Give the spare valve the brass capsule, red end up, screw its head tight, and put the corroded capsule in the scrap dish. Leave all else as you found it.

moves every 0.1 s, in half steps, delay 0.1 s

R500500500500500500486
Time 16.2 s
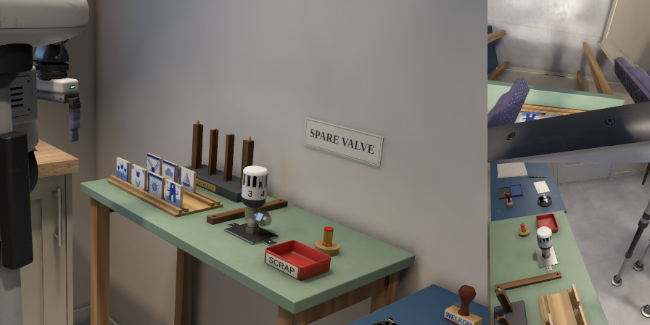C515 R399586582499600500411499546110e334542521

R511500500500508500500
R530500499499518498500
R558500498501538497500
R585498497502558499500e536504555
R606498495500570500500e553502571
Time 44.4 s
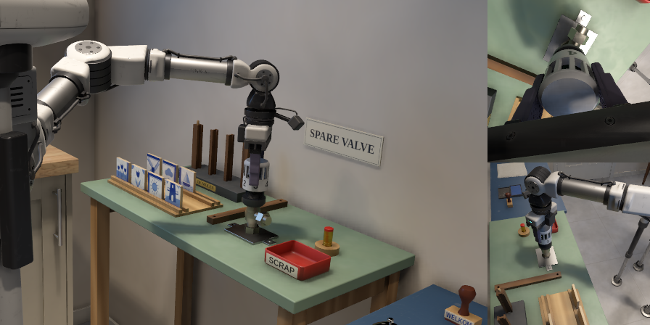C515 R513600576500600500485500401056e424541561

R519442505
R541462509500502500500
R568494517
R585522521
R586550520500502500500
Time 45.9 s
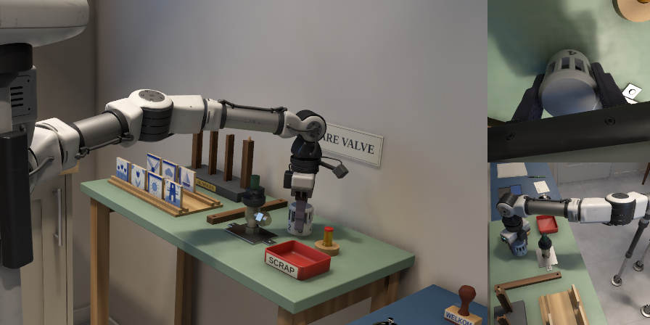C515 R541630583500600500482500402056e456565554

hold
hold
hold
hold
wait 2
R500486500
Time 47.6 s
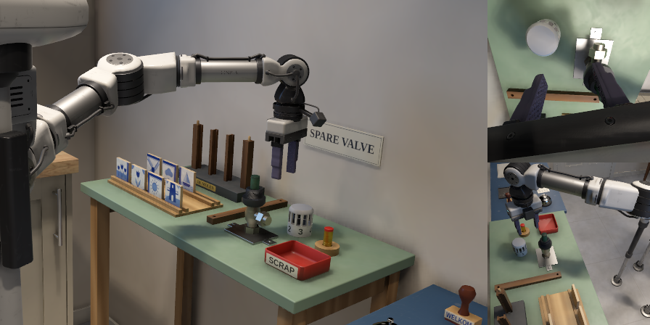C515 R525597578500600501440501420044e436545559

R433494489498526501500
R453502496498516501500
R471504499e470512512
R487504499498502501500
hold
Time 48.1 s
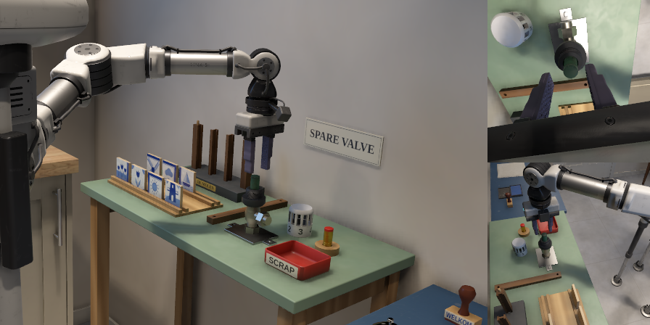C515 R513597576500600500430500429042e424544562

hold
hold
R500510500
R500520500
R501532502
R501538502
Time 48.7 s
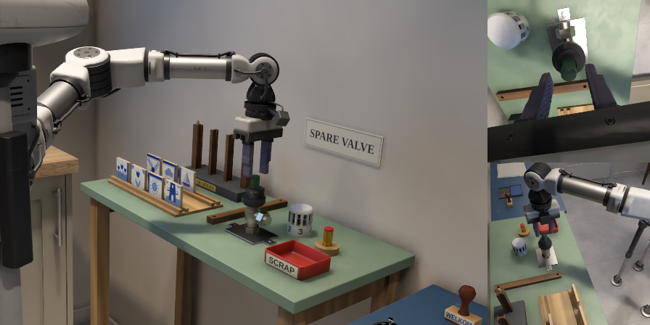C515 R513601576500600500430500429042e424546563

R500532500
R500520500
R500508500
hold
R500500500500500500460
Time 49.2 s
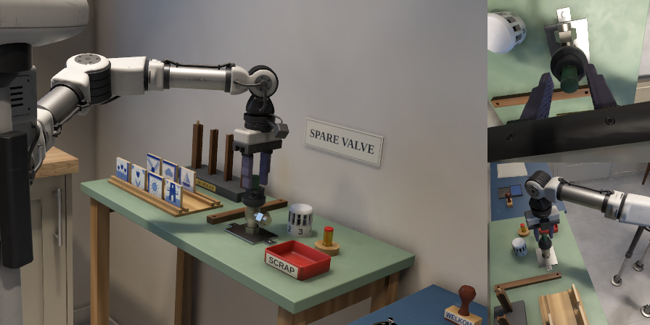C515 R513605576500600500430500429042e423549563

R500500500500500500460
R500500500500500500460
R500500500500500500463
hold
hold
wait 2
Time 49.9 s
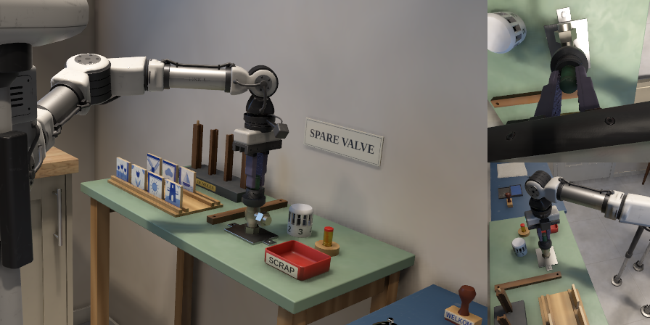C515 R513605576500600500430500429019e423549563

R500492500
R500482500
R500466500e503478492
R500456496
R509462481
R521478463
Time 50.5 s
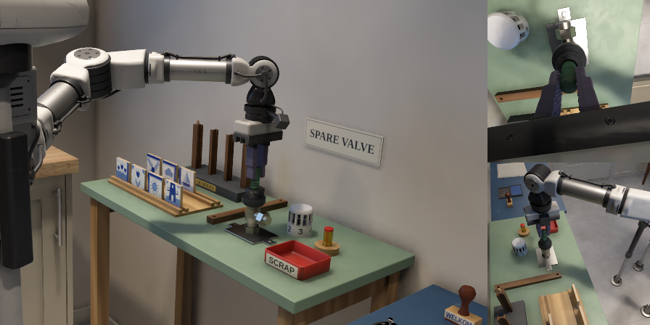C515 R513598576500600500430500429019e424545562

R537502437
R547524420
R550538412e546506490
R549546415e549508488
R549548415e551514487
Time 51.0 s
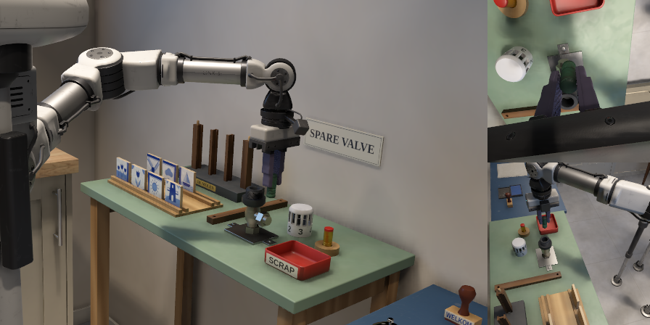C515 R524602557500600500430500429019e435545559

R548552417e553520487
R541548427
R533542439500500500500
R524530458
R514520477
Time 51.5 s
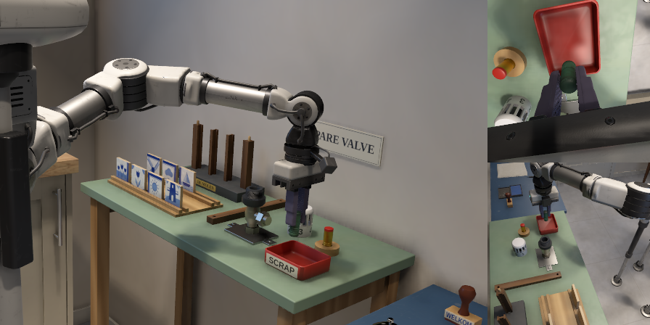C515 R535615538500600500430500429019e447551556

R507510491
hold
R500500500
hold
R500502500
R500512500
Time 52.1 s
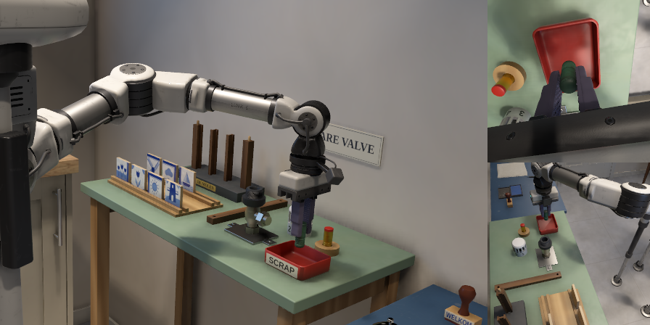C515 R536617536500600500430500429019e448552556

R500526500
R500540500
R500544500e503518503
R500536500e503510501
R501522502500500500517
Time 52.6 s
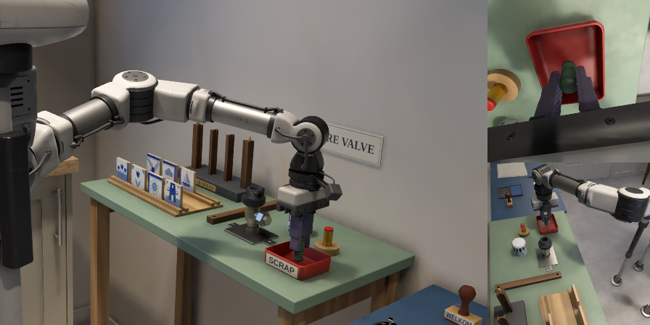C515 R536626536500600500430500429019e448556556

hold
hold
hold
hold
hold
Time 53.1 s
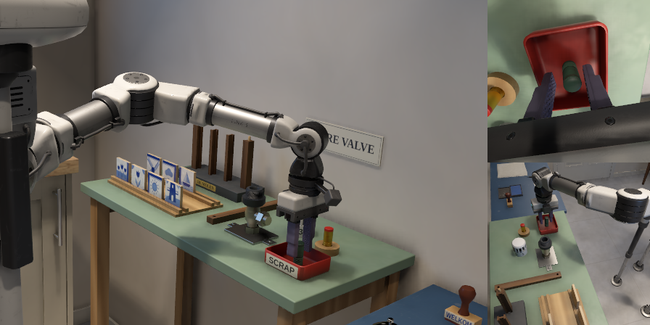C515 R536627536500600500430500429036e449556556

hold
hold
hold
R500502500
hold
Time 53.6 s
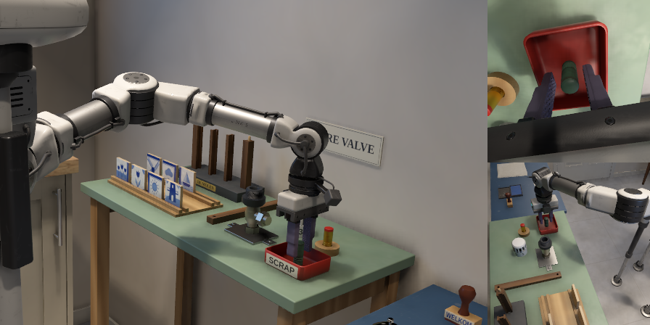C515 R536627536500600500430500429036e449556556

hold
hold
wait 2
R500492500
R500482500500500500508
R498468501
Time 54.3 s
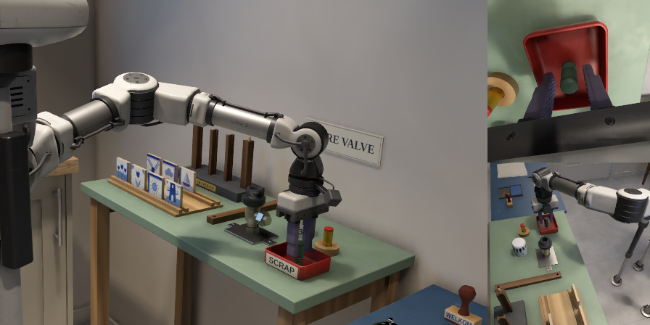C515 R536626536500600500430500429036e448555556

R502458504
R515460520
R533470538
R551484559e537502478
R560494572
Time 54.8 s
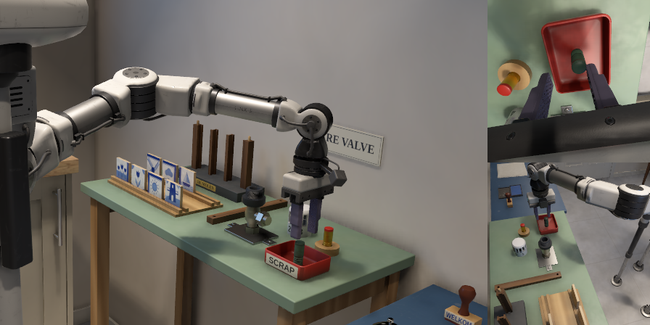C515 R539617540500600500430500429044e450554555

R558502571
R551508561
R536508546
R522506528
R510502513
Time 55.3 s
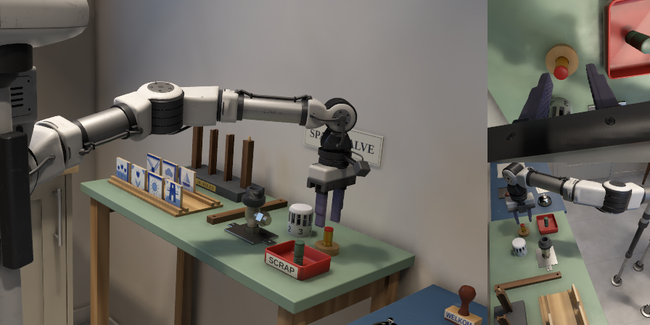C515 R554618557500600499430499429044e464560547

hold
hold
hold
R498508501
R496520502
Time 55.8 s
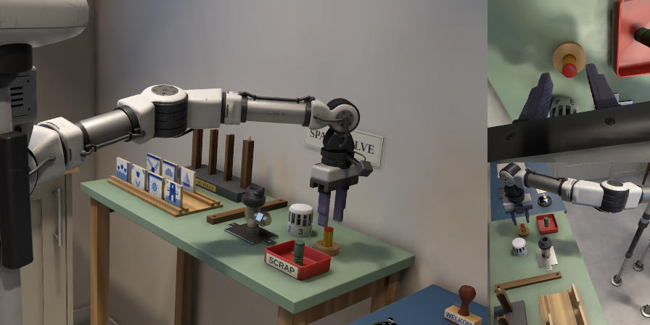C515 R554618558500600500430500429044e464560547

R496534502
R500540500e497514503
R501532497e503510501
R501520497e500506500
R500510500
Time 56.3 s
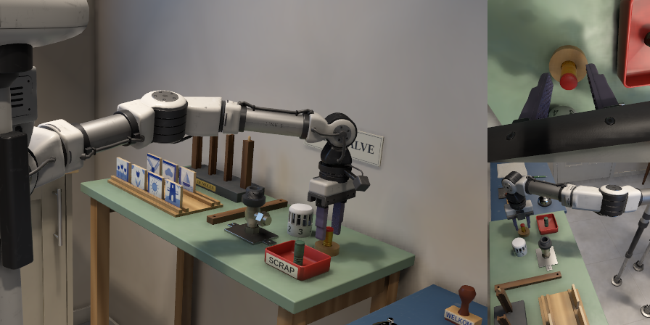C515 R554626558500600500430500429044e464563547

hold
hold
R500498500500500500460
R500498500500500500460
R500500500500500500460
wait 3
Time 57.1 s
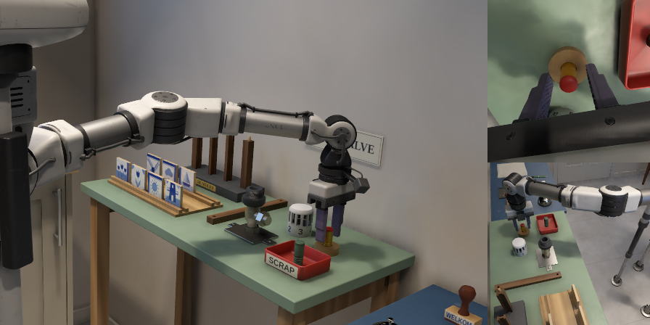C515 R554627558500600500430500429044e464563548

hold
R500500500500500500467
hold
hold
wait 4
R500480500
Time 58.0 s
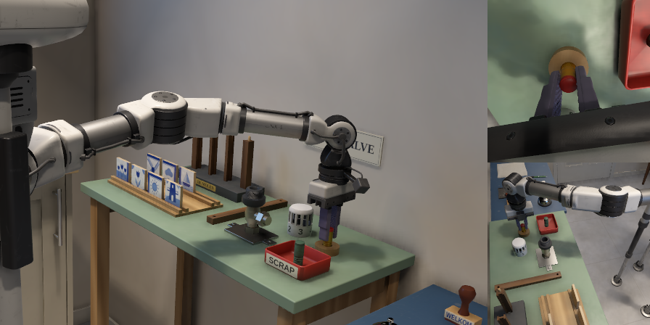C515 R554627558500600500430500429019e464563548

R496460502
R480440508
R458432518
R438432528e438452532
R427436532e425452533
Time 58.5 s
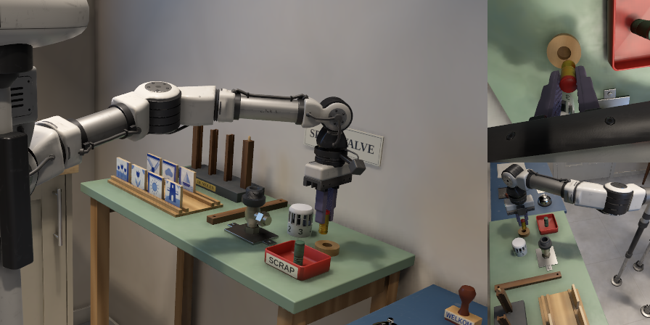C515 R548614561500600500430500429019e456555552

R419440536e422458532
R418444536e421466528
R416450537e415468524
R414456538e420470520
R421466535500500500500e424476516
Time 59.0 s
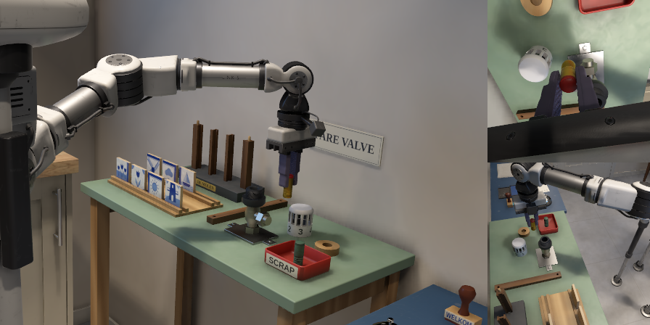C515 R526599571500600500430500429019e434545559

R434478529
R454496519
R474508511
hold
R498504501
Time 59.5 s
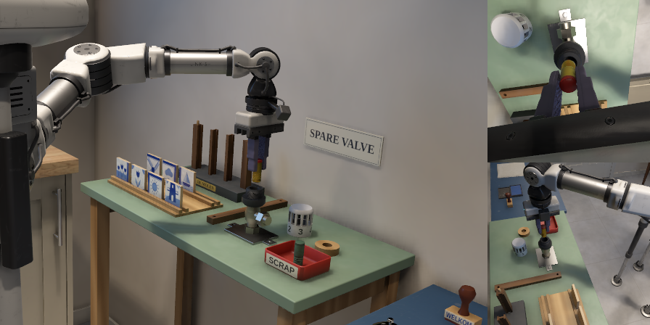C515 R513596576500600500430500429019e423544562

hold
hold
R501508502
R501516502
R500522500
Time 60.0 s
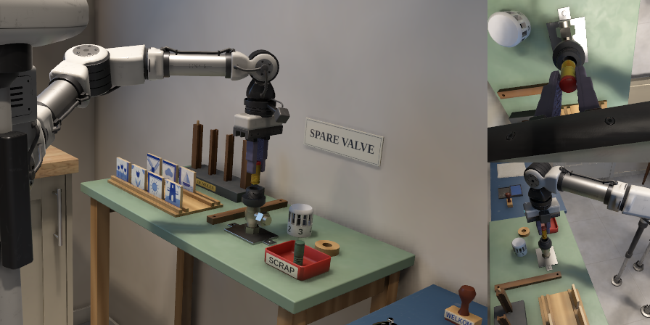C515 R513598576500600500430500429019e423545562

R500524500
R500524500
R500524500
R500522500e498502501
R500516500
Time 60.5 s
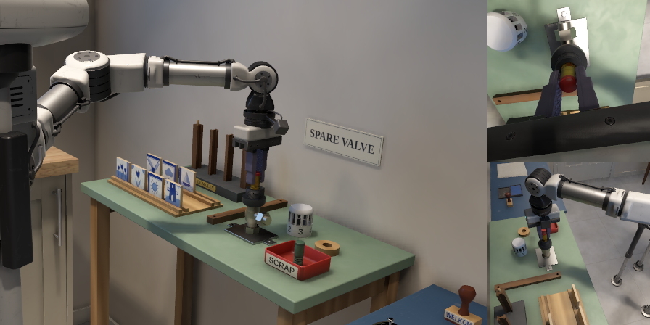C515 R513605576500600500430500429019e423547563

hold
R502502499
hold
hold
R500502500500500500517
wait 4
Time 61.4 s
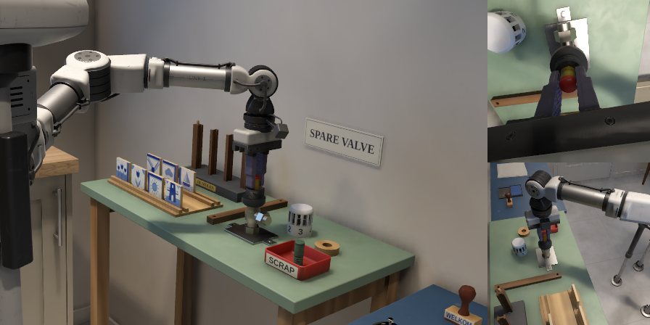C515 R513605576500600500430500429028e423547563

hold
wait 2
R500492500500500500540
R500482500
R500468500
R504458500500496500500
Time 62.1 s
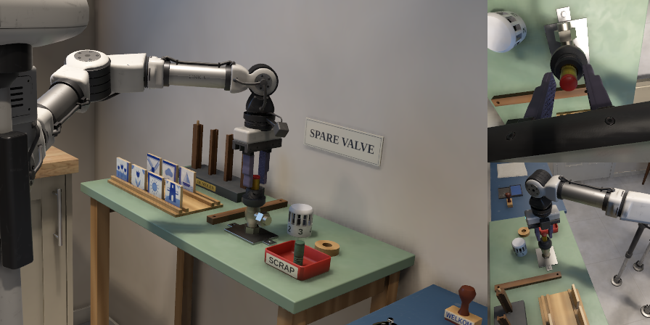C515 R513603576500600500430500429042e423546563

R522462500500490500500
R542474502500480500500
R567498509500468500500
R585522517500456500500e596518475
R590544523500450500500e603530470
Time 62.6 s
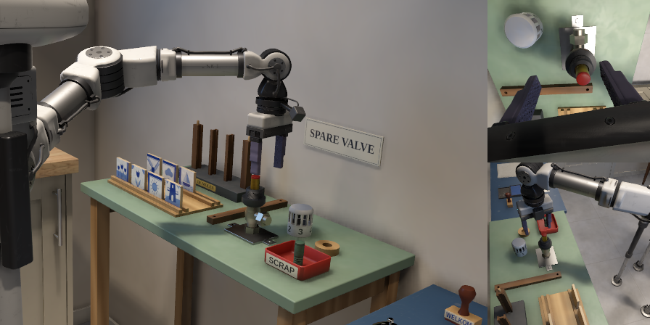C515 R524597578500600500444500417076e438547558

R582554526500448500500
R564562523500456500500
R544562517502468499500
R522550511502480499500
R509532505502490499500
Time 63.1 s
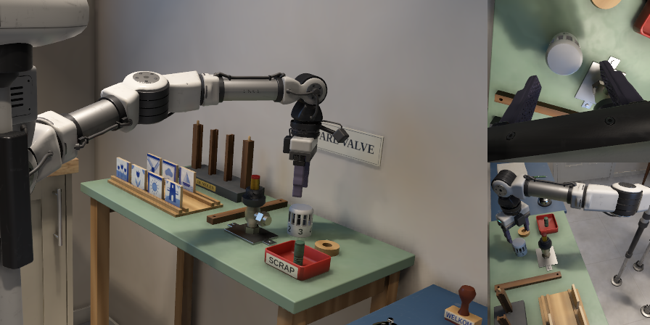C515 R541612583500600500479500402076e456557552

R503514501
R502504499500498500500
hold
hold
R498518501
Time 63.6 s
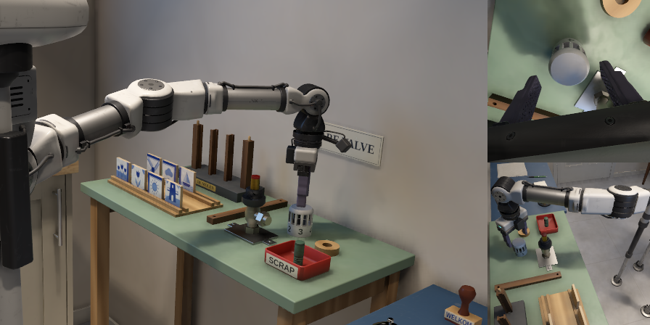C515 R542614583500600500483500401076e457558552

R498538501
R498560501e494520507
R500570500
R500558500
R500538500
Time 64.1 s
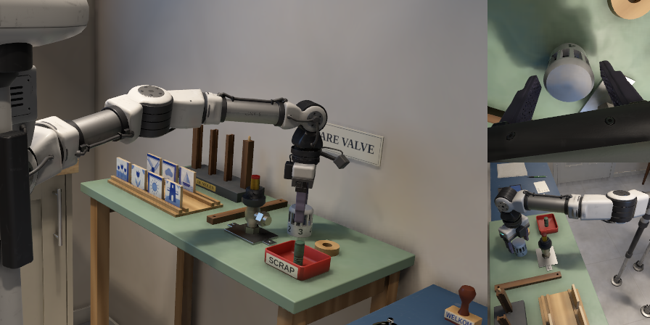C515 R541627583500600500483500402076e456564554

R500516500
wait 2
R500500500500500500460
R500500500500500500460
R500500500500500500460
hold
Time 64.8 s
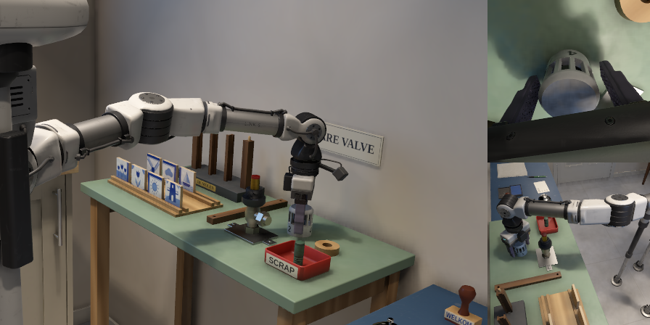C515 R541631583500600500483500402075e456565554

R500500500500500500460
R498500501500500500460
R500500500500500500490
R500500500500500500490
R500500500500500500490
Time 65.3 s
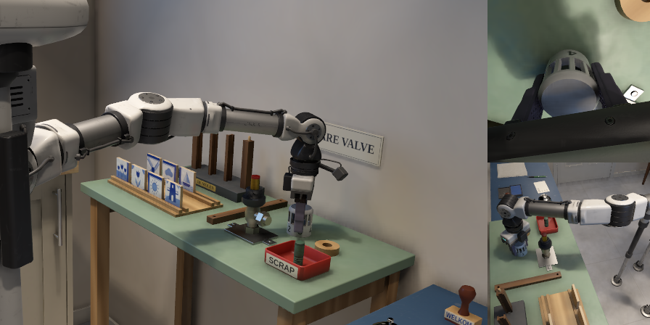C515 R541631583500600500483500402056e456565554

hold
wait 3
R500484500
R500466500
R497436499
R493414499e496454495
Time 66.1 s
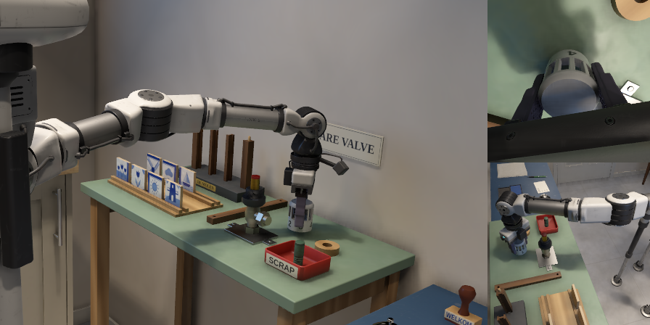C515 R541624583500600500483500402056e455562554

R488400496e487446495
R478400494e478444498
R464406491
R449414487
R432430483
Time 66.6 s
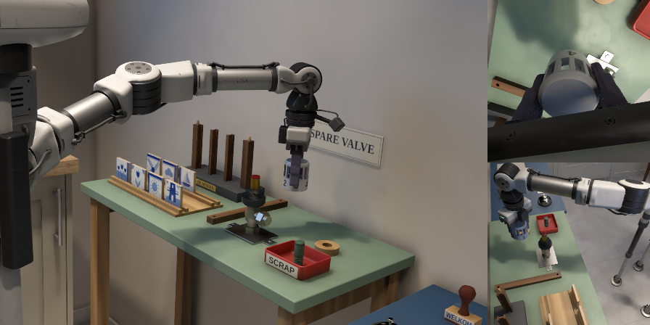C515 R533598581500600500483500401056e447548555

R421450481e409452520
R421474481
R430492482
R449504487
R469506493
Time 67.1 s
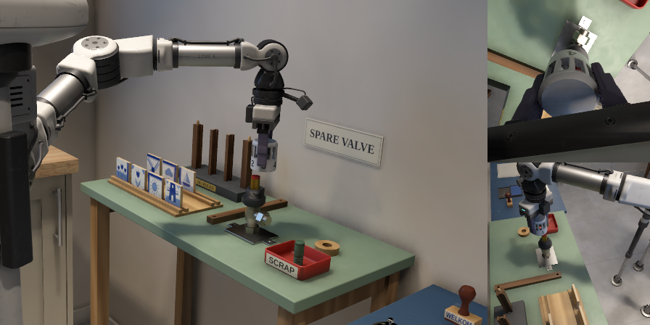C515 R516592577500600500483500401056e428540559

R486504497
hold
hold
hold
R502512499
R503526501
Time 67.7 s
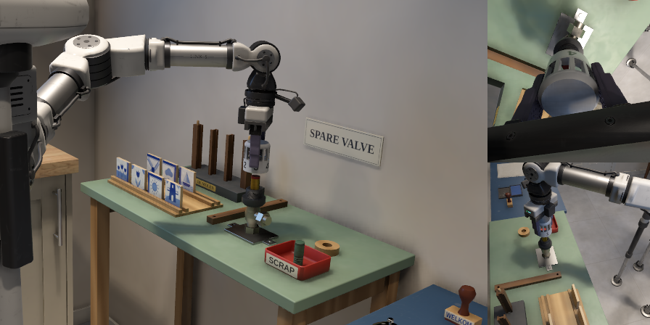C515 R513593576500600500483500401056e424540560

R501540502
R500544500e496514506
R500546500e495512504
R500542500
R500530500
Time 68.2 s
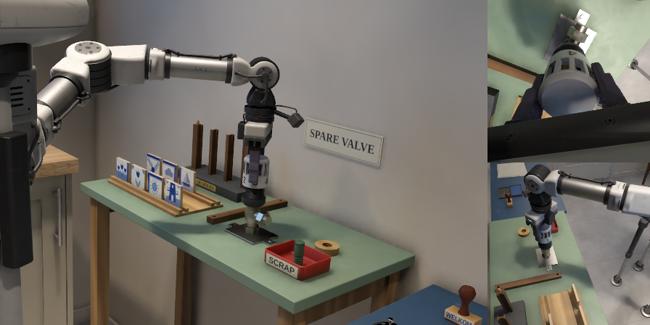C515 R513603576500600500483500401056e424544562

R500520500
hold
hold
R501502502502546499500
R501502502502592499500e499518507
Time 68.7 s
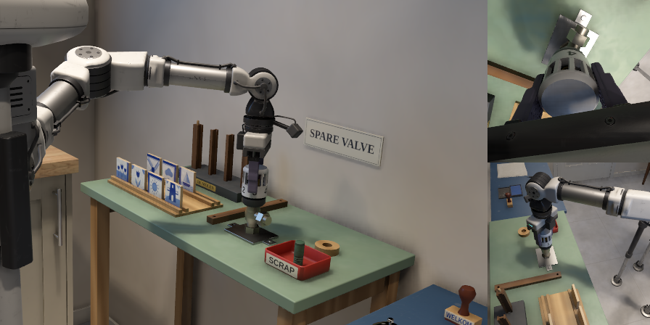C515 R513607576500600500479500402056e423546562

R501502502502612499500
R501502502501614497500e499520507
R501502502501614497500
R501502502501614497500e498516505
R501502502501614497500
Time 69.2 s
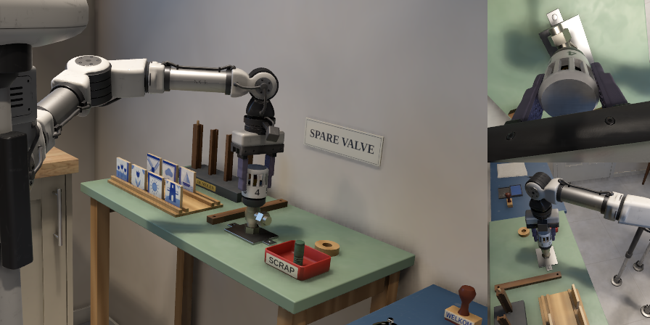C515 R513607576499600500410499457056e424551564

R501502502501614497500e498516505
R501502502501614497500
R501502502500614496500e493516505
R501502502500614496500
R501502502498614496500e495516504
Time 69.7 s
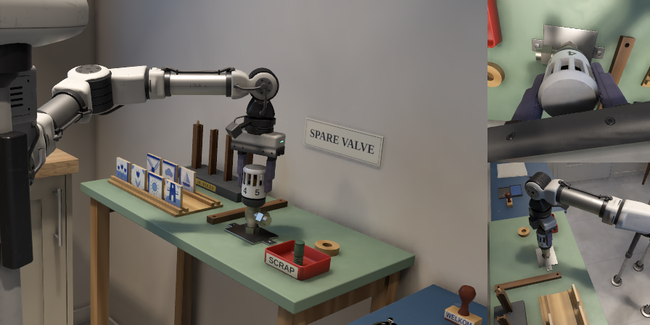C515 R513607576499600500424499565056e424555565

R501502502498614496500
R501502502498614496500e495514504
R501502502498614496500
R501502502498614496500e497514503
R501502502499614498500
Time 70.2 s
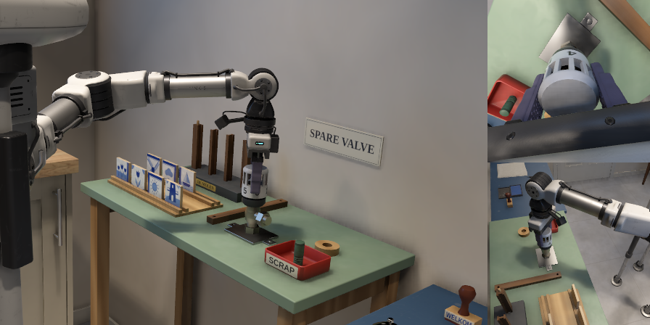C515 R513607576499600501518499598056e424559566

R501502502499614498500e499512503
R501502502499612498500
R499504503499612498500e499510503
R499504503499614498500
R499504503499614498500e501508502
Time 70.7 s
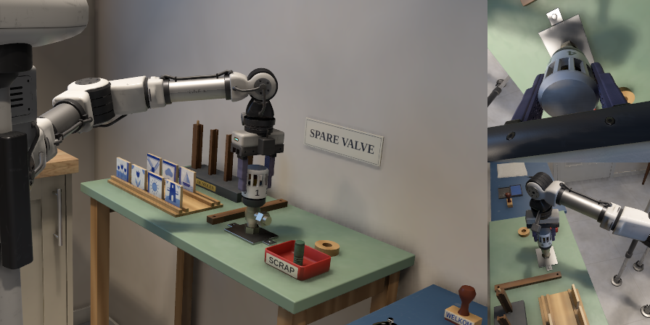C515 R513607576500600501594500534056e424562566

R501504502499614498500
R499504503499614498500e501508502
R499504503499614498500
R499504503499614498500e501506502
R499504503499612498500
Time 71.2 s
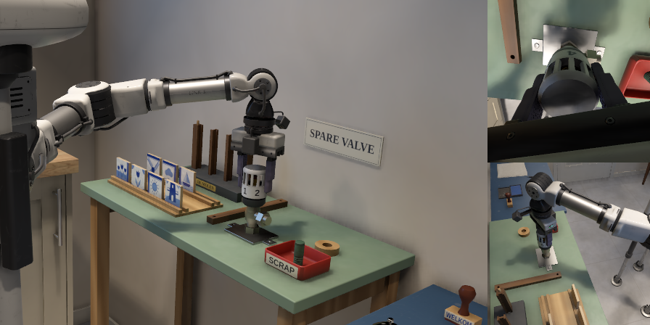C515 R513607576500600500576500435056e424563566

R499504503499604498512
R499504503499568498500
hold
hold
R500500500500492500500e497490499
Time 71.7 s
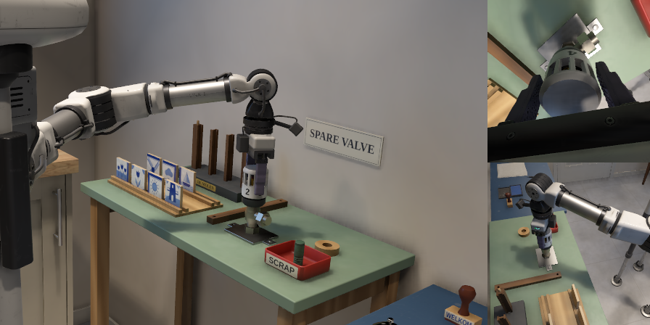C515 R513608577500600500525500403068e424566567

R501498497500454500500e497488499
R502498499500412500500
R500498500500390500500e500494500
R500500500498386501500
R500500500498386501500e497492499
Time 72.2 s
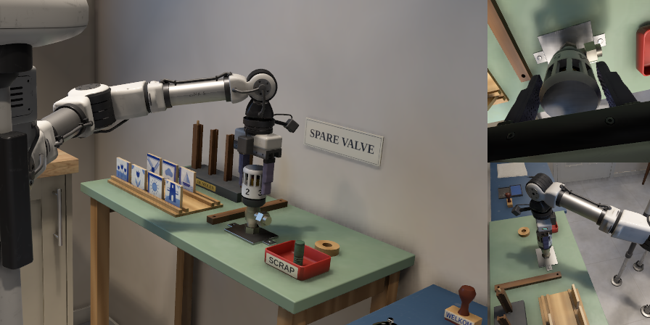C515 R513607577500600500578500437068e424564567

R500500500500386500500
R500500500501386502500e499488498
R500500500498386501500
R500500500498386501500e497492499
R500500500500388500500
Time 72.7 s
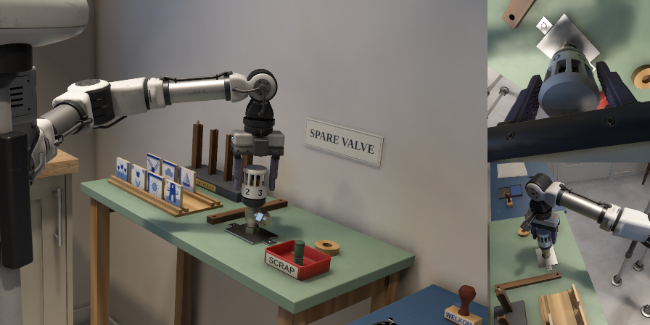C515 R513607577500600500593500536068e424562566

R500498500501388502500e501486497
R500500500498386501500
R502500499498386501500e501486497
R500500500500386500500
R500498500500386500500
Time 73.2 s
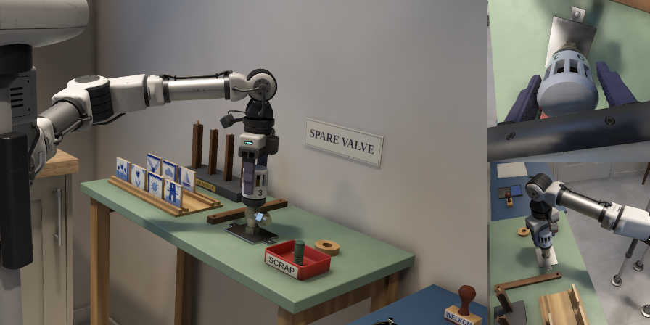C515 R513607577500600500516500599068e423558566

R500500500498386501500e501486497
R500500500498386501500
R500498500500386500500e501484497
R500500500500388500500
R500500500498388501500e500482496
